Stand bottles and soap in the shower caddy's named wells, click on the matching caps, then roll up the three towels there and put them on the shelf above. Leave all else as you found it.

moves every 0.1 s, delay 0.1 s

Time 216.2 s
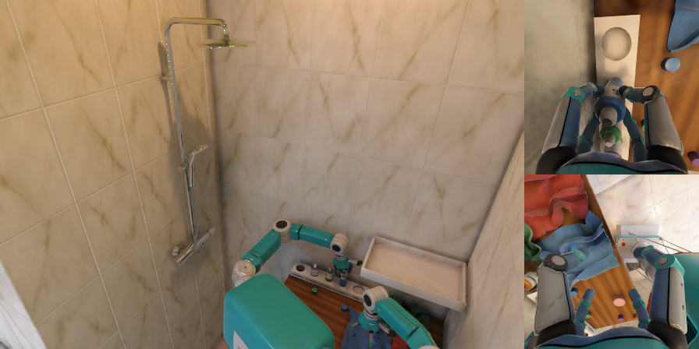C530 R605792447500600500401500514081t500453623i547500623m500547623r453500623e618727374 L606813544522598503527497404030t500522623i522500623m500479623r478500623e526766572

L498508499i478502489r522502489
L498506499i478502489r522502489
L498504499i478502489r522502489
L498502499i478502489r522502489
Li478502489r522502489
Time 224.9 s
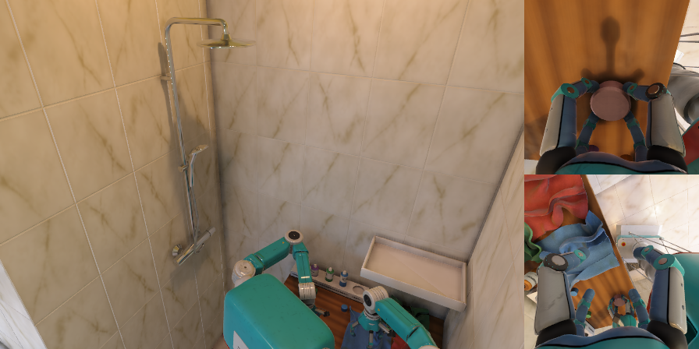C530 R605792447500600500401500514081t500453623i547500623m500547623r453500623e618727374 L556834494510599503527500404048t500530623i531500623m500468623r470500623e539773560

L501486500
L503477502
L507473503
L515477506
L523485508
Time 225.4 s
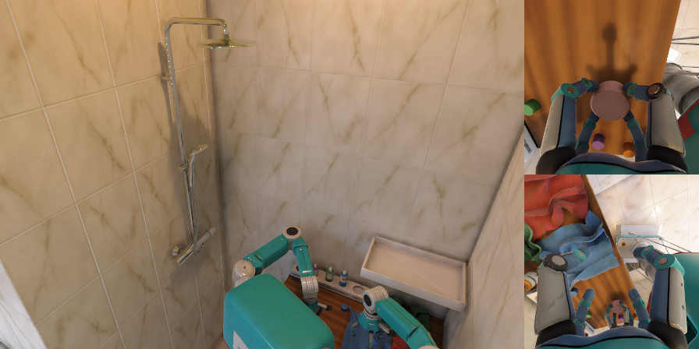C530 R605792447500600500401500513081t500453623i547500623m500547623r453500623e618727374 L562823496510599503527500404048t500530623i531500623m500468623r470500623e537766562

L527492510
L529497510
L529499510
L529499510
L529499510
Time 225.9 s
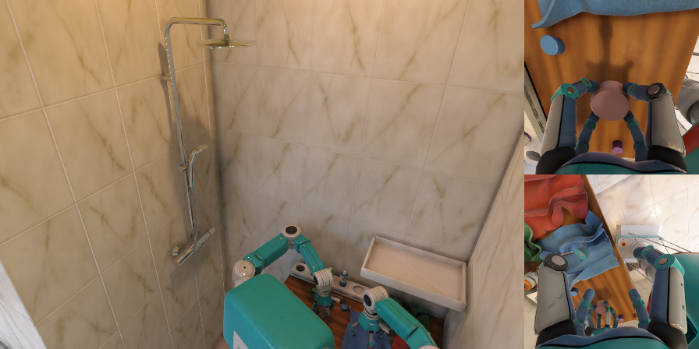C530 R605792447500600500401500514081t500453623i547500623m500547623r453500623e618727374 L577822501510599503527500404048t500530623i531500623m500468623r470500623e537766562

L529499510
L528499510
L528499510
L529499510
L529499510
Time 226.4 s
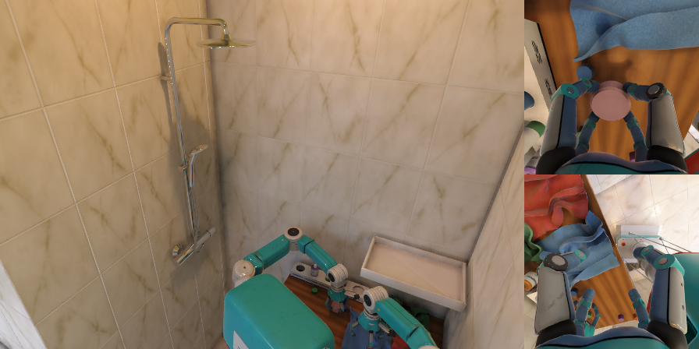C530 R605792447500600500401500514081t500453623i547500623m500547623r453500623e618727374 L594822507509600503527500404048t500530623i531500623m500468623r470500623e540767559

L528499511
L527499512
L526499514
L525499517
L522499520
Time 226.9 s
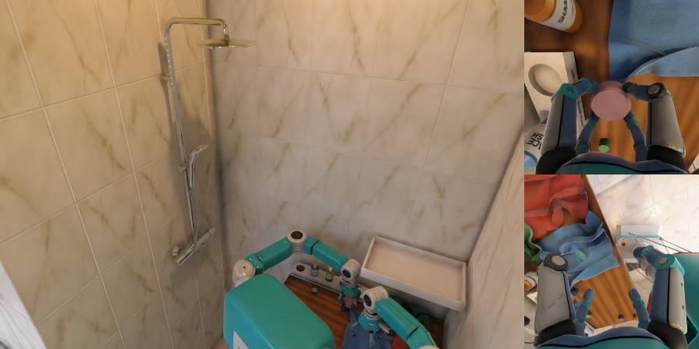C530 R605792447500600500401500514081t500453623i547500623m500547623r453500623e618727374 L609822514509600503527500404048t500530623i531500623m500468623r470500623e543768554

L519499523t500487495i480499492r519499493
L517500525i480499492r519499493
L515500526i480499492r519499493
L514500526i480499493r519499493
L512500525i480499493r519499493
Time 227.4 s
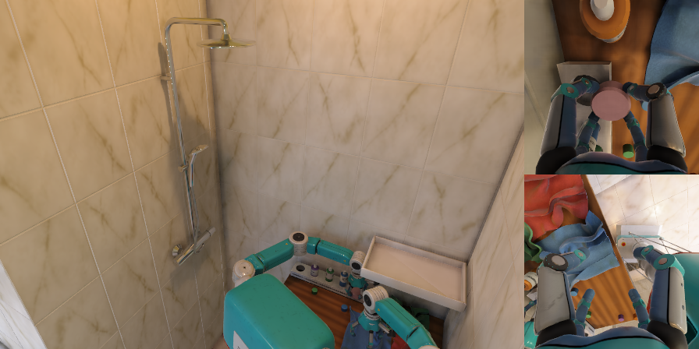C530 R605792447500600500401500513081t500453623i547500623m500547623r453500623e618727374 L620822528509600503527500404048t500530623i531500623m500468623r469500623e545769552

L509500520i480499493r519499493
L505500514i480498493r519498493
L501499506i480498493r519498493
Li480498493r519498493
Li480498493r519498493
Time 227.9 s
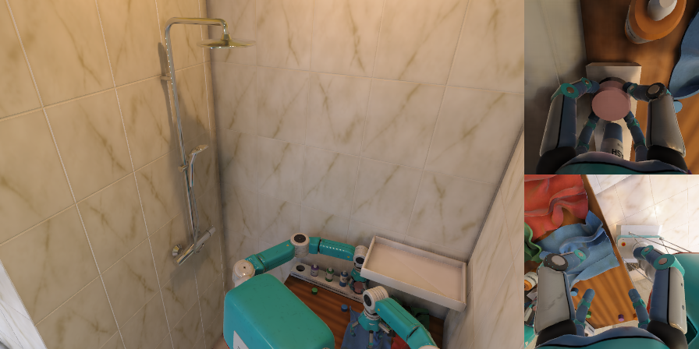C530 R605792447500600500401500513081t500453623i547500623m500547623r453500623e618727374 L624823535510599503527500404048t500530623i531500623m500468623r469500623e546770551

Li480498493r519498493
Li480498493r519498493
Li480498493r519498493
L497499500i480498493r519498493
Li480498493r519498493
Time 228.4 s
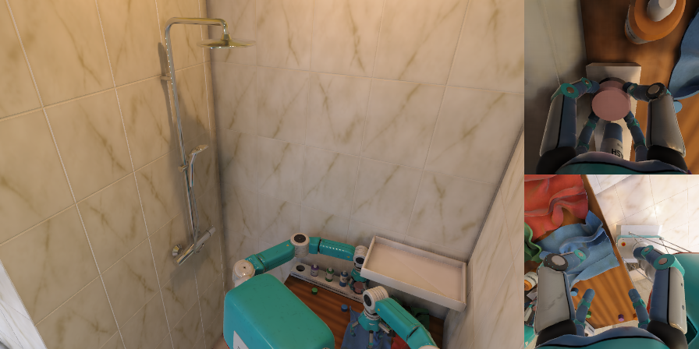C530 R605792447500600500401500514081t500453623i547500623m500547623r453500623e618727374 L624823535510599503527500404048t500530623i531500623m500468623r469500623e546770551

Li480498493r519498493
Li480498493r519498493
Li480498493r519498493
Li480498493r519498493
Li480498493r519498493
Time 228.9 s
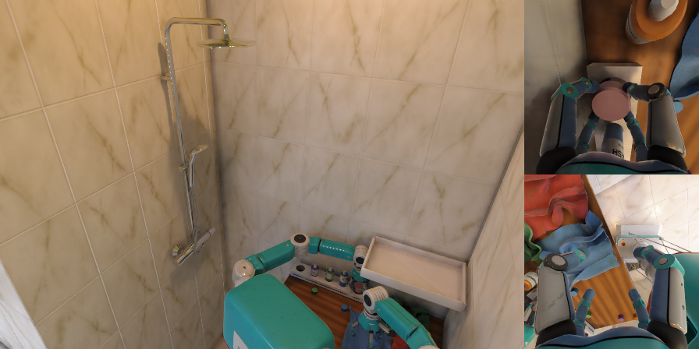C530 R605792447500600500401500514081t500453623i547500623m500547623r453500623e618727374 L624823535510599503527500404048t500530623i531500623m500468623r469500623e546770551

L496499498i480498493r519498493
L497500497i480498493r519498493
L497501496i480498493r519498493
L497503496i480498493r519498493
L496504498i480498493r519498493
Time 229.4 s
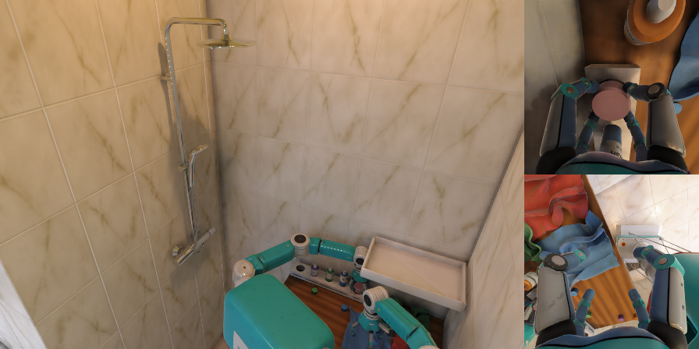C530 R605792447500600500401500514081t500453623i547500623m500547623r453500623e618727374 L624824534510599503527500404048t500530623i531500623m500468623r469500623e546770550

L496504499i480498493r519498493
L496503499i480498493r519498493
L497503499t500487496i480498493r519498493
L497502499i480498493r519498493
Li480498493r519498493
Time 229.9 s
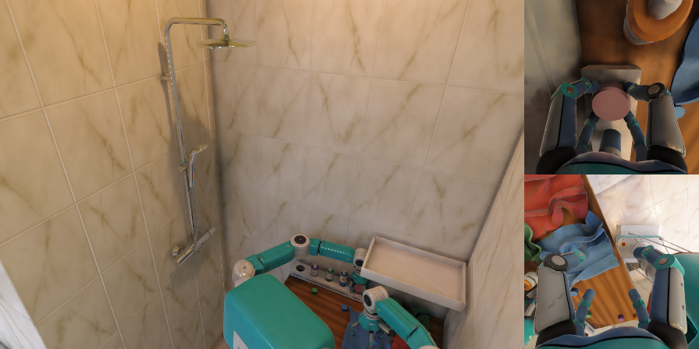C530 R605792447500600500401500513081t500453623i547500623m500547623r453500623e618727374 L624826534510599503527500404048t500530623i531500623m500468623r469500623e546771550

Li480497493r519497493
Li480497493r519497493
Li480497493r519497493
Li480497493r519497493
Lt500493498i489499497m500511497r510499497
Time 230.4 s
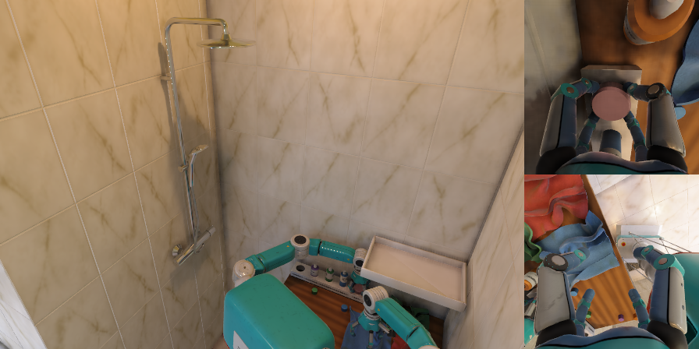C530 R605792447500600500401500513081t500453623i547500623m500547623r453500623e618727374 L624826534510599503527500404048t500530623i531500623m500468623r470500623e546771550

Lt500500499i499500500m500501500r501500500
Lt500501500i501500500m500499500r499500500
Lt500502500i502500500m500497500r497500500
Lt500503500i503500500m500497500r496500500
Lt500507500i505500500m500495500r493500500
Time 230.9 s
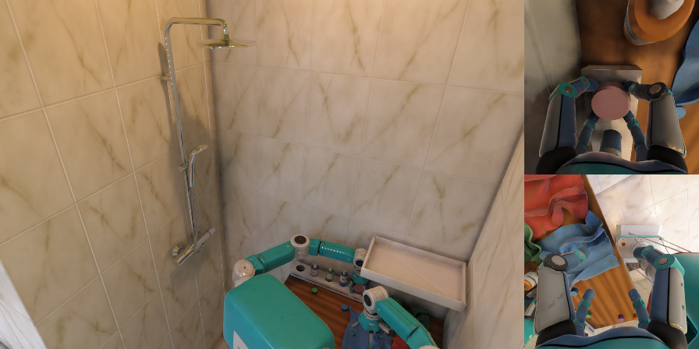C530 R605792447500600500401500514081t500453623i547500623m500547623r453500623e618727374 L624826534510599503527500404054t500533623i535500623m500465623r469500622e546771550

Lt500506500r491500501
Li502500500m500498500r490500501
Lt500501500r490500501
Lr489500501
Lr489500501
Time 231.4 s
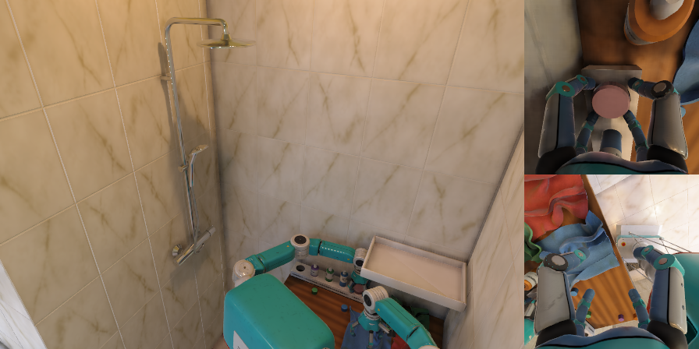C530 R605792447500600500401500513081t500453623i547500623m500547623r453500623e618727374 L624826534510599503527500404063t500538623i538500623m500462623r466500622e546771550

Lr488500501
L496501498
Lr488500502
Lr487500502
L495498498
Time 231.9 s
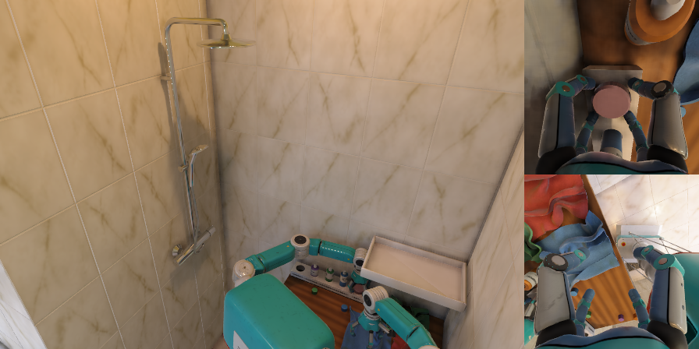C530 R605792447500600500401500513081t500453623i547500623m500547623r453500623e618727374 L625826534510599503527500404063t500538623i538500623m500462623r464500622e546771550

L495493498r486500502
L494490494
L491488488r498500500
L488490482r507500499
L487495478r509500499
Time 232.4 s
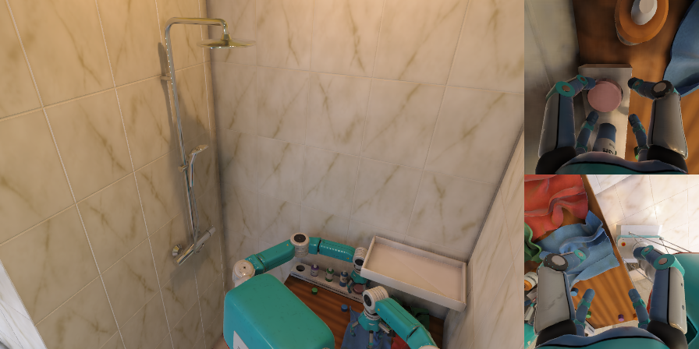C530 R605792447500600500401500513081t500453623i547500623m500547623r453500623e618727374 L622822530510599503527500404063t500538623i538500623m500462623r455500624e545769551

L487499476
L487500475
L488500477r502500500
L490500483
L493499490
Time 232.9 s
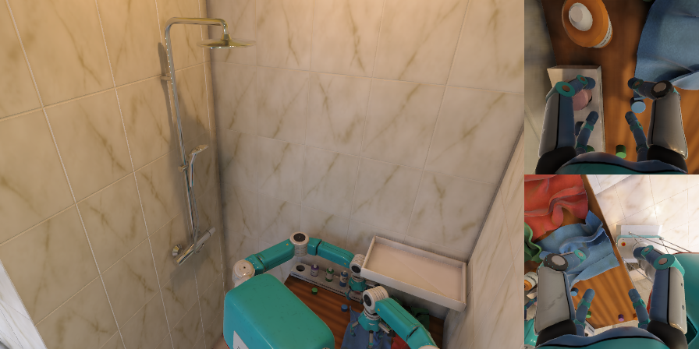C530 R605792447500600500401500514081t500453623i547500623m500547623r453500623e618727374 L617822518510599503527500404063t500538623i538500623m500462623r461500623e545768551

hold
L497499498
hold
hold
hold
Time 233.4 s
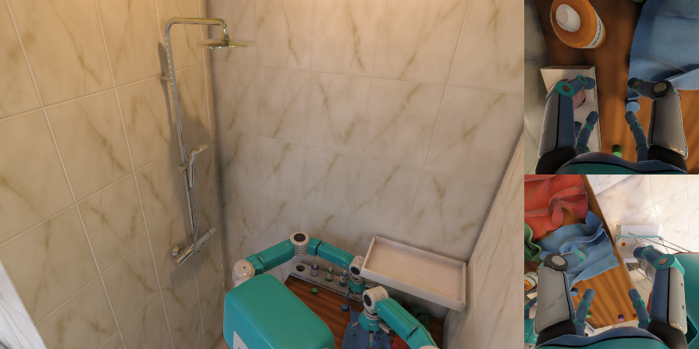C530 R605792447500600500401500514081t500453623i547500623m500547623r453500623e618727374 L616822517510599503527500404063t500538623i538500623m500462623r461500623e545768551

L499499495499500498500t500504500i504500500m500496500r496500500
L499500489497500496500t500513500i513500500m500487500r488500500
L500500483495500494500t500515500i516500500m500484500r485500500
L502500478494500493500m500488500
L506501476494501493500
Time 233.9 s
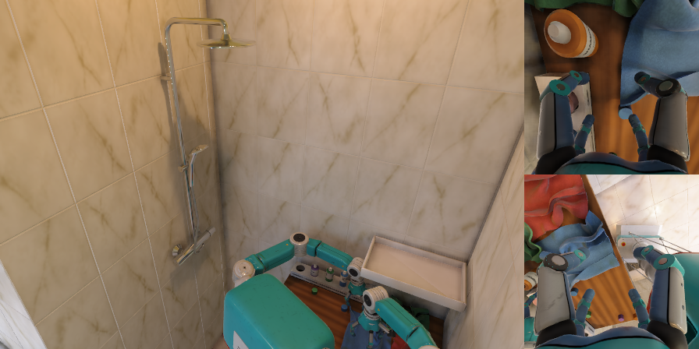C530 R605792447500600500401500513081t500453623i547500623m500547623r453500623e618727374 L617822511517598497527492404091t500552623i552500624m500448623r449500624e545770551

L509501477495501494500
L514501481
L517501484
L518501486
L518500488
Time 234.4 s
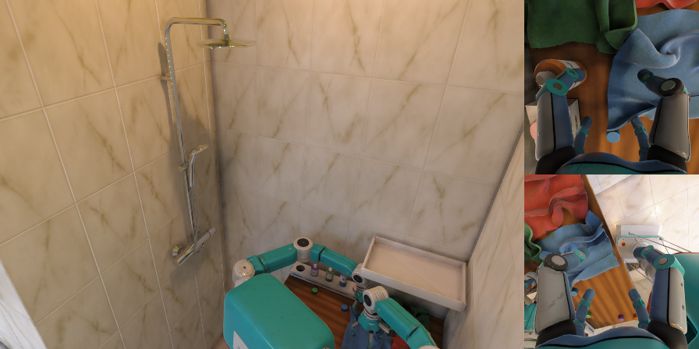C530 R605792447500600500401500514081t500453623i547500623m500547623r453500623e618727374 L626823501522597492525487404094t500554623i554500623m500446623r446500623e550771542

L514500490
L508499493
L502499496
hold
L497499500
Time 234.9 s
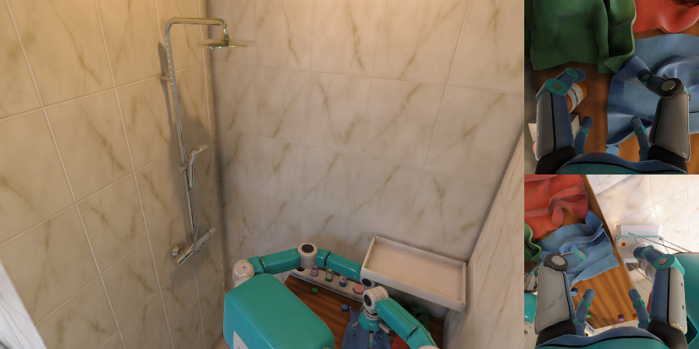C530 R605792447500600500401500513081t500453623i547500623m500547623r453500623e618727374 L632824498522597492525486404094t500554623i554500623m500446623r446500623e553772534

L497499500
hold
L498499503
L500500506
L502500511
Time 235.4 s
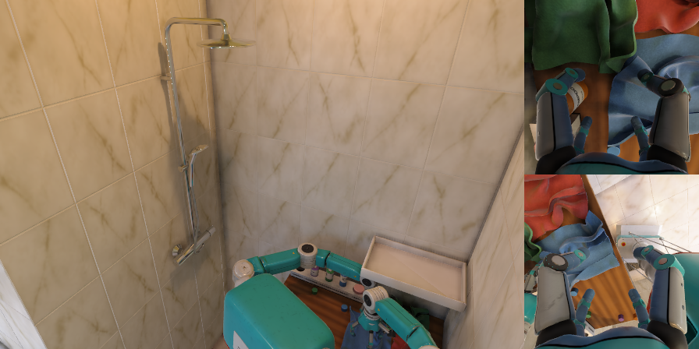C530 R605792447500600500401500513081t500453623i547500623m500547623r453500623e618727374 L633824500522597492525486404094t500554623i554500623m500446623r446500623e553772535

L504500514
L505500517
L508501524
L510502531
R505502511 L502505509498500501500
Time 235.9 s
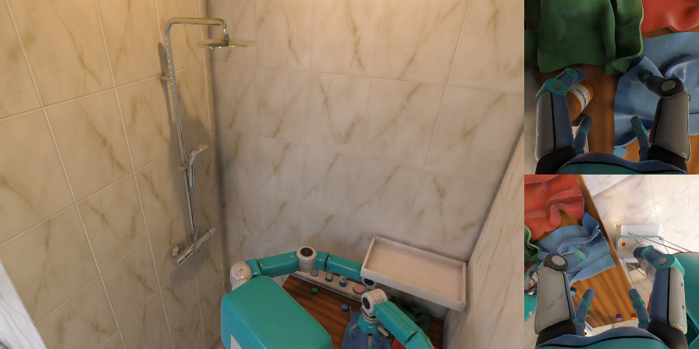C530 R603791444500600501401500514081t500453623i547500623m500547623r453500623e618727377 L634824500522597493522488403094t500554623i554500623m500446623r446500623e554774532

R505503513 L501505508498500500500
hold
hold
L499498506
L496494501
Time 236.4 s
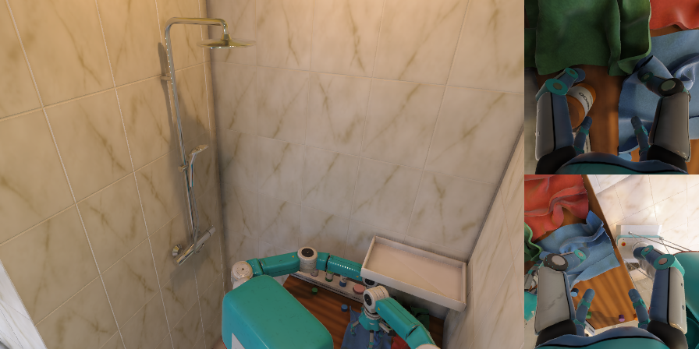C530 R607793449499600499401499514081t500453623i547500623m500547623r453500623e619727377 L636828505521597491523486404094t500554623i554500623m500446623r446500623e554774533

L490490492501499499500
L486489485
L487490485500499498500
L486494489
L486499489500498500500
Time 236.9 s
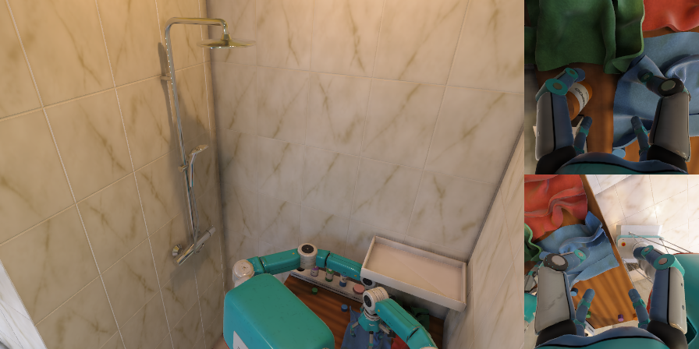C530 R605792446500600500401500513081t500453623i547500623m500547623r453500623e618727374 L632825499523597492525486404094t500554623i554500623m500446623r446500623e553772536

L487499489500498499500
L488498491
L491498494
hold
hold
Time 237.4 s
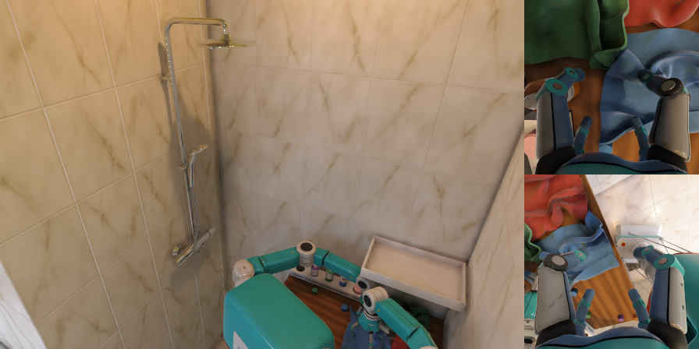C530 R605792446500600500401500514081t500453623i547500623m500547623r453500623e618727374 L628825496524597493526486405094t500554623i554500623m500446623r446500623e552772538

Li499500500
L498499501499499498500t500503500i502500500m500497500r497500500
L500499502498500496500
L502498505497500494500
L503498506496500492500
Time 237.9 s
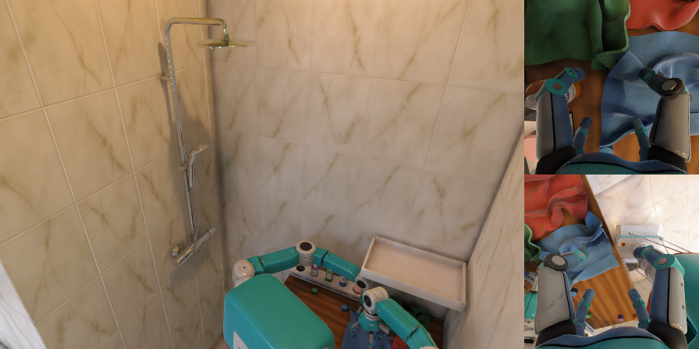C530 R605792446500600500401500513081t500453623i547500623m500547623r453500623e618727374 L629825497528595490526482405099t500556623i556500623m500444623r444500623e551772540

L504498508495500491500
L504499508496501492500
L504499510497500494500
L504499511
L505499512
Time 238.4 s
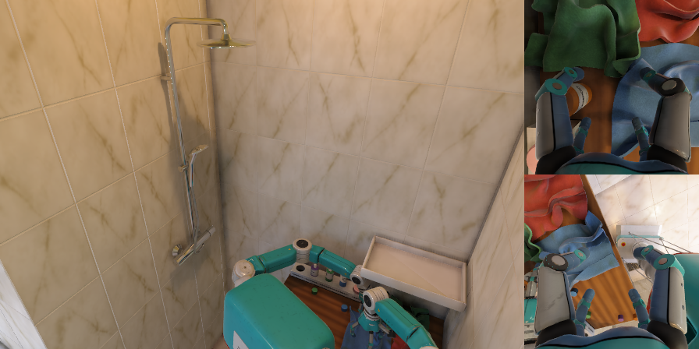C530 R605792446500600500401500513081t500453623i547500623m500547623r453500623e618727374 L633824502539590484523473406100t500557623i556500623m500444623r444500623e548775547

L505500512
L504501512
L503500512
L503500512
L504501512
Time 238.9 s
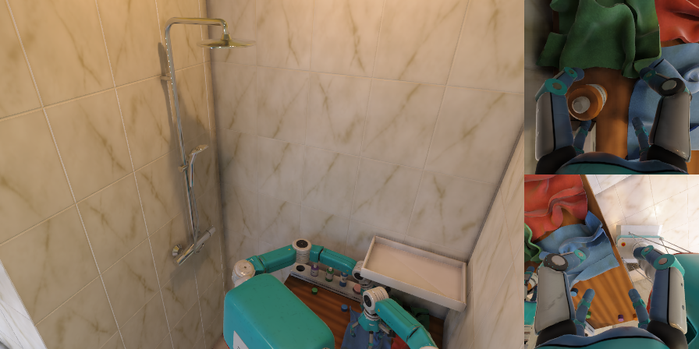C530 R605792446500600500401500514081t500453623i547500623m500547623r453500623e618727374 L637825509539591484523473406100t500557623i556500623m500444623r444500623e548776547

L504501512
L503501512
L501500509
L500500506
L499499503
